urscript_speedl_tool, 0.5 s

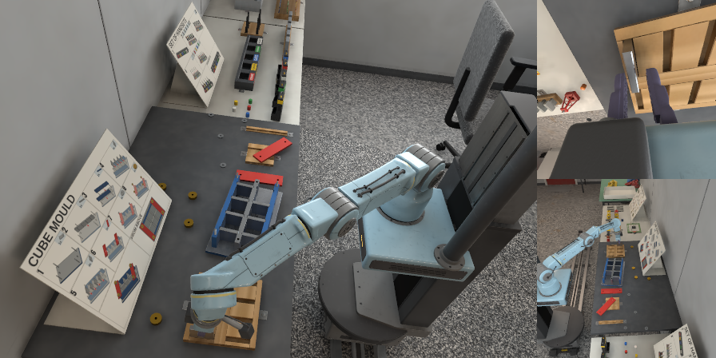R -66 863 355, -14 99 1, 8 0 100, 22. Base. Camera 928, 7 71 70, 100 -10 0

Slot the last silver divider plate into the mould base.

speedl(in_tool([0.001, 0.003, 0.036, -0.01, 0.01, 0.00]), a=5)
rq_move(207)
set_base([0.000, 0.000, 0.000])
